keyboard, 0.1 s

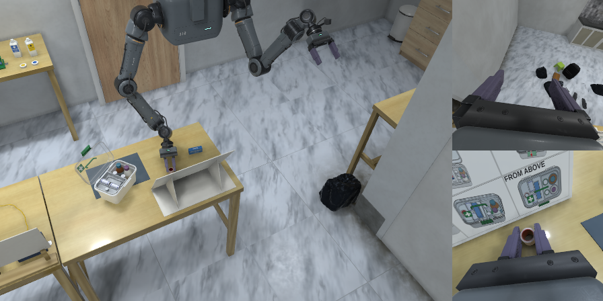R -250 1631 1321, 18 64 -75, -97 0 -23, 28. L 487 963 1437, 42 50 -76, -87 0 -49, 94. Base. Camera 2465, 2 74 67, 100 -3 0

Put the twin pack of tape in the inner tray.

R> a4 r9 s2 e1 x4
